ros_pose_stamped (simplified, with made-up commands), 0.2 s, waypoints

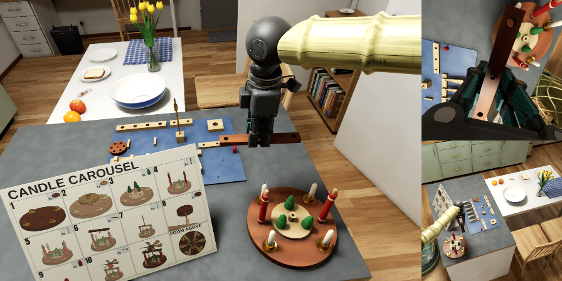R 621 -349 266, 1 0 -100, -100 5 -1, 25. Base. Camera 158 -214 698, 73 -3 -69, -8 -100 -4
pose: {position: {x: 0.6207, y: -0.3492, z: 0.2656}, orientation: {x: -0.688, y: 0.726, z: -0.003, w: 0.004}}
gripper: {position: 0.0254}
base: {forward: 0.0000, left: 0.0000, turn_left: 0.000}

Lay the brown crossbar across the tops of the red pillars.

pose: {position: {x: 0.5813, y: -0.3836, z: 0.2522}, orientation: {x: -0.685, y: 0.729, z: -0.001, w: 0.000}}
gripper: {position: 0.0197}
